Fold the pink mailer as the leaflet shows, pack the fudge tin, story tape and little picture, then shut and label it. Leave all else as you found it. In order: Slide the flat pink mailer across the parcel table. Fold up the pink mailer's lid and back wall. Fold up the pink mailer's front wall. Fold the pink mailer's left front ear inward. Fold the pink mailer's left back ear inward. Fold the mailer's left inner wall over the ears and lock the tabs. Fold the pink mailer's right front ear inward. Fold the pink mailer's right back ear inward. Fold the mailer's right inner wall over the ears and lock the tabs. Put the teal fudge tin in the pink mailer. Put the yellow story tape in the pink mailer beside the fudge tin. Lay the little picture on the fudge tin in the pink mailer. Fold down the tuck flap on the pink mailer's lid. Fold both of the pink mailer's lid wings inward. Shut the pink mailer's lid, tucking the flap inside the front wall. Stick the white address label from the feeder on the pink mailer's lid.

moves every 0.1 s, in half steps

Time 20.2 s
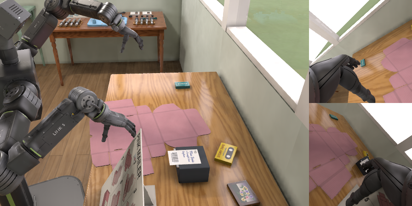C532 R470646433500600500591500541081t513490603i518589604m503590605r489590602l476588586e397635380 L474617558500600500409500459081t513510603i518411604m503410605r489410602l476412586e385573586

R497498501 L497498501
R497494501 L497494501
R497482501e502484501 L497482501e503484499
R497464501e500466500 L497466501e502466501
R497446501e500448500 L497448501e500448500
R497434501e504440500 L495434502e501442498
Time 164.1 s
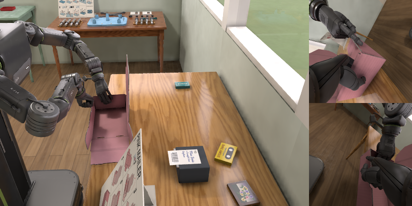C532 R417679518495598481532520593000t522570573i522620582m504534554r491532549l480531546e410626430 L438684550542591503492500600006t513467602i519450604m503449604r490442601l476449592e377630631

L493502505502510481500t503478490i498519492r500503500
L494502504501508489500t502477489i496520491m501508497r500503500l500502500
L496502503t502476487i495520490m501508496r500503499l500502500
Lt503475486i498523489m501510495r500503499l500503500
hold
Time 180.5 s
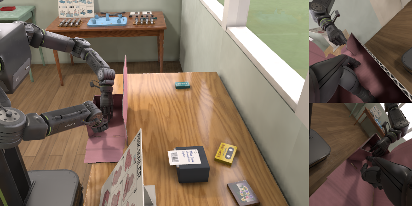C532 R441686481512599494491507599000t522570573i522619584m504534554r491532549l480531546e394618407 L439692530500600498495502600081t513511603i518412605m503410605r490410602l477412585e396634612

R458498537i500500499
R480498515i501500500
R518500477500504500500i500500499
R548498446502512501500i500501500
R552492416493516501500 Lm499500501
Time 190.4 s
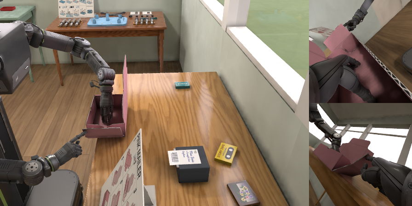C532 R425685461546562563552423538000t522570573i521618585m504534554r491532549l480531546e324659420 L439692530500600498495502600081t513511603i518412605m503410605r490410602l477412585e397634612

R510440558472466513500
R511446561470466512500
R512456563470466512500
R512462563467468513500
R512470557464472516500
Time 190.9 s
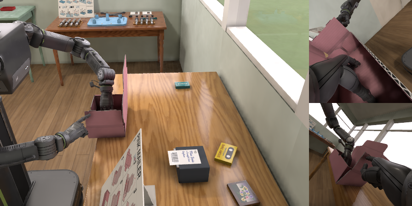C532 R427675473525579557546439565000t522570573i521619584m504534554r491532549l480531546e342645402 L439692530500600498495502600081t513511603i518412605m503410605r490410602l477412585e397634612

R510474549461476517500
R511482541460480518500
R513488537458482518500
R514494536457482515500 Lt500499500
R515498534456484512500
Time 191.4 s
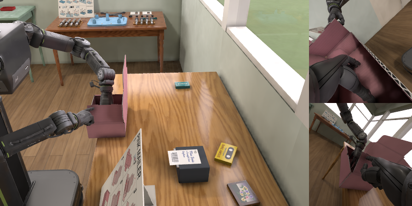C532 R429672482507594534539466585000t522570573i522619583m504534554r491532549l480531546e363637399 L439692530500600498495502600081t513511603i518412605m503411605r490410602l477412585e397634612

R514504531455484510500
R514508527454482507500
R514512522455480505500e579508543
R513514519455480505500e578502544
R511520514455482505500e578492542
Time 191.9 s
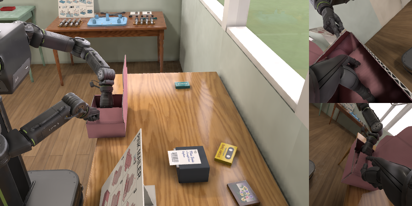C532 R432674486499600503528497596000t522570573i522619583m504534554r491532549l480531546e379640407 L439692530500600498495502600081t513510603i518412605m503410605r490410602l477412585e397634612

R508526511454486507500e577482539
R505522507464490505500e559480529
hold
Lm499500502
R498502499497500501500 Lt500501500
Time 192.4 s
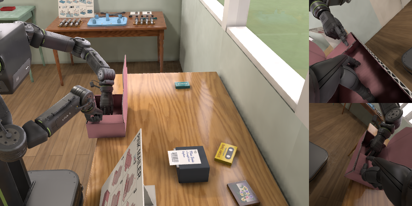C532 R433677487496598482521519596000t522570573i522619583m504534554r491532549l480531546e389637412 L439692530500600498495502600081t513510603i518412605m504410605r490410602l477412585e397634612

hold
hold
R499490497512504497500e486488482
R495480496527506495500
R491476491538512494500
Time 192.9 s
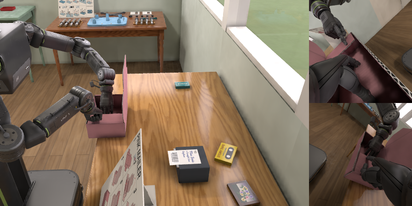C532 R433676487497599487523513596000t522570573i522619583m504534554r491532549l480531546e387635410 L439692530500600498495502600081t513511603i518412605m503410606r490410602l477412585e397634612

R490478484543514494500i499500500 Lm499500500
R506482465544508497500
R525482443545496495500
R543482430545488495500 Lt500499500
R550482424546486493500
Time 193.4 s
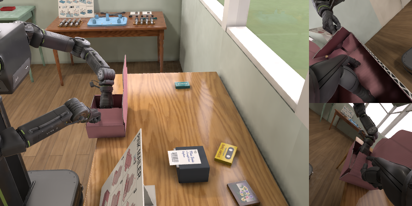C532 R435672480500598518525482595000t522570573i521619583m504534554r491532549l480531546e376632401 L439692530500600498495502600081t513511603i518412605m503410605r490410602l477412585e397634612

R552482425546486493500
R551482427546486491500
R549480430546486491500
R544482432546486491500e515524520
R524502427543494490500
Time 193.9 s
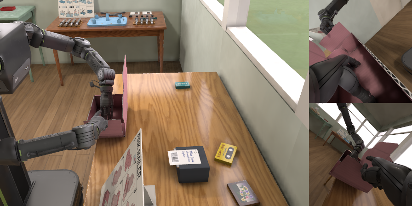C532 R445668466501587549513451586000t522570573i521619583m504534554r491532549l480531546e374636402 L439692530500600498495502600081t513511603i518412605m503410605r490410602l477412585e397634612

R502524421539502488500
R485542415537508487500
R479546419533510487500
R485536444524508492500
R492520471
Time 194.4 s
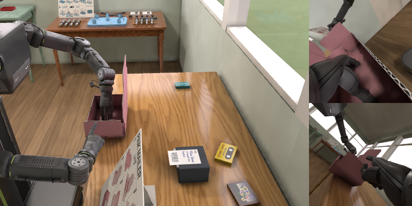C532 R445673452510572569511430571000t522570573i521619583m504534554r491532549l480531546e369641404 L439692530500600498495502600081t513511603i518412605m503410605r490410602l477412585e397634612

R497508492
hold
hold
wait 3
Rt499494510i499495505m500499505r500499501
Rt495475525i498486513m500502524r500497513l500497506
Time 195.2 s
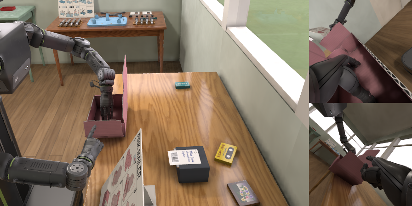C532 R444674449511569571511428568000t522570575i521619584m504533554r491532550l480531546e369642404 L439692530500600498495502600081t513510603i518412605m503410605r490410602l477412585e397634612

Rt492442532i497476518m499525546r499509540l500499526
Rt492435523i498475516m499545545r498543551l498521543 Lm499500502
Rt494440507i498482510m499553528r498556540l497551537
Rm500537508r499547516l497553518
Rm500519500r500527500l497539498
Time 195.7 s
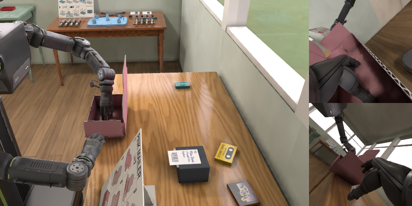C532 R444674449511569571511428568078t513496605i518591604m503583606r489578604l478570593e369642404 L439692530500600498495502600081t513510603i518412605m503410606r490410602l477412585e397634612

Rr500512498l499516494
Rl499508496
hold
Lm499500500
hold
hold
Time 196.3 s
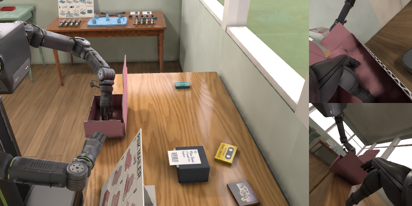C532 R444674449511569571511428568081t513490603i517589604m504589605r489590602l476588586e369642404 L439692530500600498495502600081t513510603i518412605m503410605r490410602l477412585e397634612

hold
Lm500500501
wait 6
Lt500500499
hold
Rt500504501i500499500m500498500r500499500l500499500
R499502506t500509501i500493501m500493500r500493500l500495503 Lt500500501m499500502
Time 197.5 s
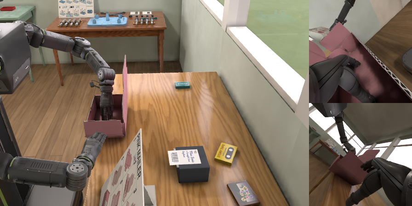C532 R444674449511569571511428568081t513492604i517588604m504588605r489589602l476587586e369642404 L439692530500600498495502600081t513510602i518412605m504410605r490410602l477412585e397634612

R498504513503500499500i500488501m500487500r500488500l500492504
R498506519t500506500i500493500m500494500r500489500 Lt500500501
R498506523505500498500t500505500i500495500m500494500r500496500l501497502
R498506523t500508501i500497501r500497500l501497501
R498506523505500498500t500501500i500498500m500499500r500500499l501500500
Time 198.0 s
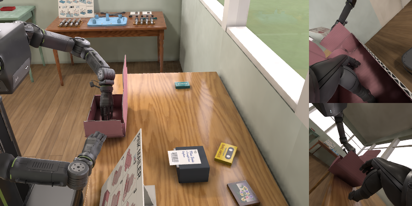C532 R444675453511567573510426567062t513503605i517577606m504578605r489578602l477578591e369644405 L439692530500600498495502600081t513511603i518412605m503410606r490410602l477412585e397634612

R499506524504500500500t499500500m500499500r500499500l500499500
R499506524504500500500t500499499m500499500r500499500l499501500e504508506 Lm499499500
R498506523504500500500r500499500e505506504
R498506523505500498500
R498502537
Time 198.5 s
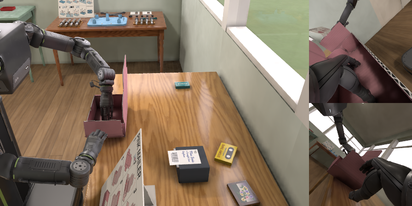C532 R444677458512565575510424564061t513503604i517577605m504577605r490577602l477578591e369645407 L439692530500600498495502600081t513510603i518412605m503410605r490410602l477412585e397634612

R495500556503498499500
R495494571
R496492578500496500500
R496490578
R495490580500496500500e513512515
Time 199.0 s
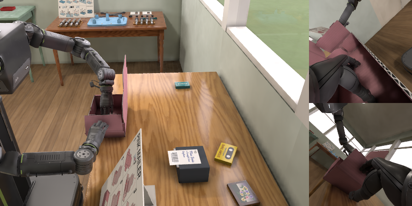C532 R443676473510564576508423564061t513503604i517577605m504577605r490577602l476578591e369649410 L439692530500600498495502600081t513510603i518412605m503410605r490410602l477412585e397634612

R496492578500496500500i501499500e515512516
R497494576500496500500e517512519
R499498571500494500500e519514525
R501502563500494500500i500500501e524516529
R504506557496492500500i500500501e528510525
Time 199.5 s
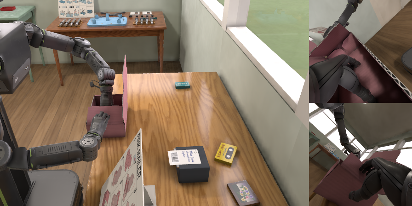C532 R443675488507564576506423564061t513503604i518576605m504577605r490577602l476578591e373651414 L439692530500600498495502600081t513510603i518412605m503410605r490410602l477412585e397634612

R503508548487492500500 Lm499500502
R502508541475492501500
R501506529463492502500
R500506522455492501500
R499506515453494502500
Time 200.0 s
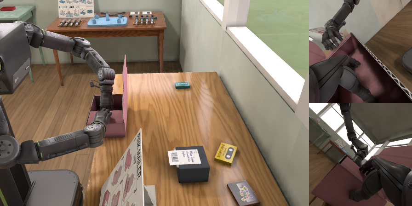C532 R443677495502579561502439579061t513503604i518576606m504577605r490577602l476578591e380648415 L439692530500600498495502600081t513510603i518412605m503410606r490410602l477412585e397634612

R498508513451494501500
R498508513451494501500
R498508513452494499500i500500499 Lm499500500
R498508513452494499500
R497510510452494499500
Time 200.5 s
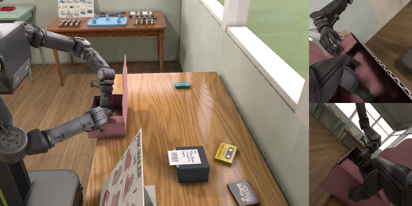C532 R443680496500595530499470595061t513503604i518576605m504577605r490577602l476578591e388641414 L439692530500600498495502600081t513510603i518412605m503410605r490410602l477412585e397634612

R497512510453494500500
R498508508463496498500
Rm500499501 Lm500500501
hold
hold
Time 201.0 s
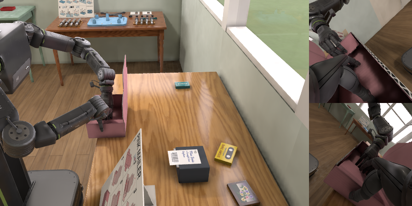C532 R443681497500599511496489599061t513503604i518576605m504577605r490577602l476578591e394637417 L439692530500600498495502600081t513510603i518412605m503410605r490410602l477412585e397634612

hold
R497508496496500489500t500506501i500494501m499500500r500496500l500496501e495494491
R495514493495500478500t500507501i500493501m500500499r500495500l500495501
R494516490495500469500i500498500r500495500 Lm499501502
R494514490496500467500t500507500i500495500m500498500r500496500l500497500
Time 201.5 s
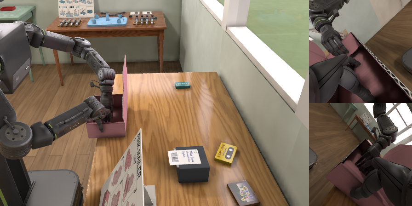C532 R442682496510599509496492600055t513507605i518574605m503577605r490572602l477573592e392636415 L439692530500600498495502600081t513510603i518412605m504410605r490410602l477412585e397634612

R495512491495500469500
R495512491495500469500t500506499i500494500m500497500r500498500l500498500
R495512491494500471500t500505499i500493500m500497500r500497500l500498500 Lt500501500
R495510491495502469500t500505500i500492500m500497500r500497500l500497500
R495510493496502471500i500491500m500496500r500496500l500497500
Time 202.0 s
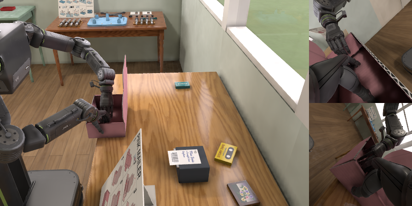C532 R442685495532595505495496600046t513514604i518572605m503573605r490568602l477570592e388636411 L439692530500600498495502600081t513511603i518412605m503410605r490410602l477412585e397634612

R495508491497502470500t500503500r500497500l500497500
R495508491498502472500t500504499m500497500r500497500l500497500 Lt500499500
R498506490496502476500t500505499i500493500m500497500r500497500l500497500
R498506490497502483500i499493500m500497500r500497500l500497500 Lm500502500
R500506491t500503500i499493500r500497500
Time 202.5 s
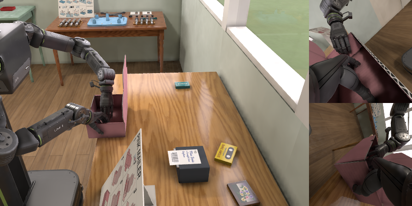C532 R442686493550587502496500600035t513520604i518568606m503568605r490563602l476565592e383637408 L439692530500600498495502600081t513511603i518412605m503410605r490410602l477412585e397634612

R500504491t500502500i499493499m500497500r500497500l500498500
R500502491500500500500t500503500i500493499l500497500
Ri500493499m500497500r500498500 Lm500502502
Rt500504499i500492499r500498500l500498500
Rt500505499i500491499m500497499r500498500l501498500
